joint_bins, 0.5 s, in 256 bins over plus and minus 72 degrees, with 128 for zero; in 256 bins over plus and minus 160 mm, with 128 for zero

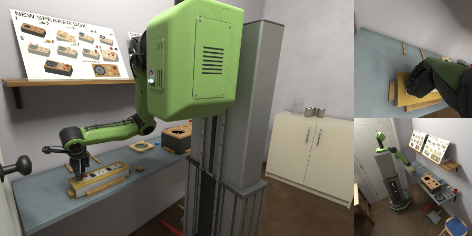R joints -16 33 113 -108 112, 290 -404 835, 2 5 -100, -28 -96 -5, 16, tips 14 30 125, 24 61 125, 6 62 125, -10 43 55. Torso joints 783. Base. Camera 311 381 1271, -52 -82 -25, -85 53 3

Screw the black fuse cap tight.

128 128 128 128 128 81 128 122 128 128 135 128 128 134 129 128 125 134 128 128 128 128
